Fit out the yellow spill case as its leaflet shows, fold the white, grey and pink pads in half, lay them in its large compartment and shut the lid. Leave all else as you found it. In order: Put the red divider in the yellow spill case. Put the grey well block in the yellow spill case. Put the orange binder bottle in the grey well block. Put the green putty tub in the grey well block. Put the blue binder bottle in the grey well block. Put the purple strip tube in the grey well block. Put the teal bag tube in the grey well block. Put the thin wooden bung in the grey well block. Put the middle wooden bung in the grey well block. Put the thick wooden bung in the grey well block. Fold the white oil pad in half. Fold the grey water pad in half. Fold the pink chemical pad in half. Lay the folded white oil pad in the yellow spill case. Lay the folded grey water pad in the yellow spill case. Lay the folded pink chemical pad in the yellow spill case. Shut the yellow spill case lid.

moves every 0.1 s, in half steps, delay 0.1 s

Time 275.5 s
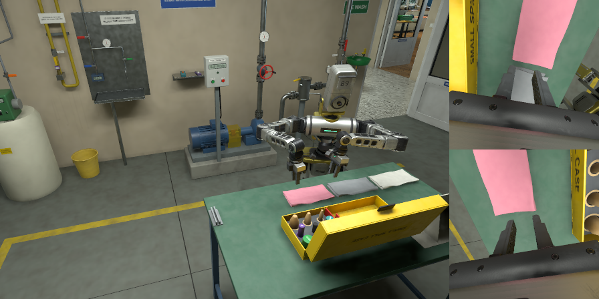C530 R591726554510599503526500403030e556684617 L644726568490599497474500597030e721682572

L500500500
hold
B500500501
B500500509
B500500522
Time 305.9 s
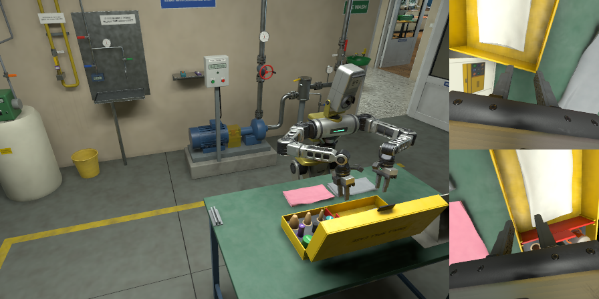C530 R645733527515598485525481405036e579688578 L697733541495598480474518595036e752690602

R500502500
hold
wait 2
R514496522505500502500 L514496522505500502500
R528494542510500501500 L526492543508500502500
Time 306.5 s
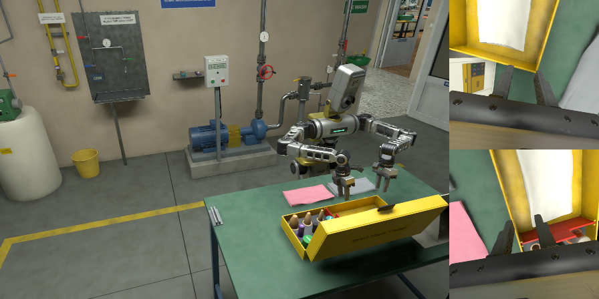C530 R645734528515598485525482405036e579688578 L697733542495598480474518595036e752691602

R536492553511500503500e513484495 L534494554511500503500
R535496556511500503500 L533498555511500503500
R533500555511500503500 L533500555511500503500
R533502555511500503500 L535500556511500503500
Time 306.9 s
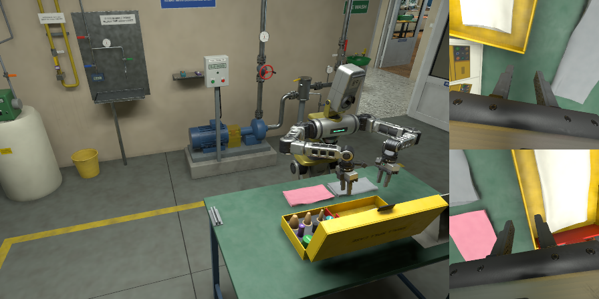C530 R652733539513599493526490404036e581685577 L704732553492599487474511596036e761691606

R534500554511500503500 L534502554513500502500
R533500555511500503500 L533502555513500502500
R528508555510498501500 L527508554510500501500
R522516556510498501500 L521516555510500501500
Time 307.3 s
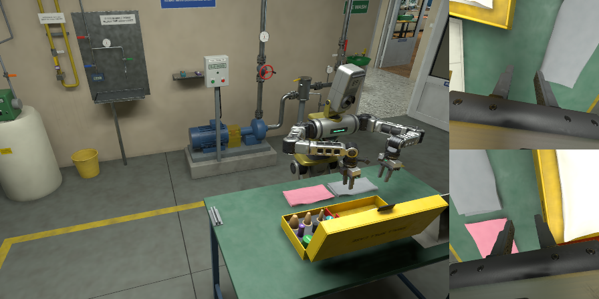C530 R659733551511599500526498403036e585685575 L711733565490599495474502596036e770692612

R515526553511500503500 L514526554511500503500e531512527
R510534552511500503500 L511532553511500503500e528512526
R508540548510500501500 L507538546511500503500
R504542541510500501500 L503544539510502501500
